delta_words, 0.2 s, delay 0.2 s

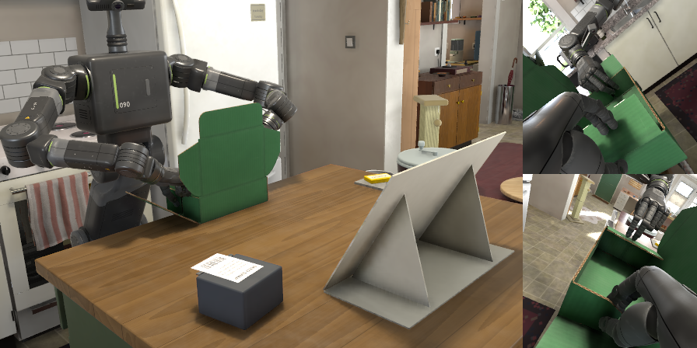R -248 479 1406, 6 95 31, 75 -25 61, 0, tips 15 42 124, 24 53 126, 5 54 125, -10 43 56, -22 42 51. L -74 429 1560, -22 95 -20, 70 30 64, 40, tips 15 -20 124, 24 -75 125, 6 -75 125, -10 -40 66, -21 -39 60. Base. Camera 521, -1 28 96, 100 4 0

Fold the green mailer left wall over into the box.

R left 2 down 6 near 1 tipaway 0t500531484i493476488m500482488r500500500l500500500 L left 4 down 37 near 5 tipaway 8 tipright 9 close 1t500500500i499500500m500501500r500500500l501500500 B500500500
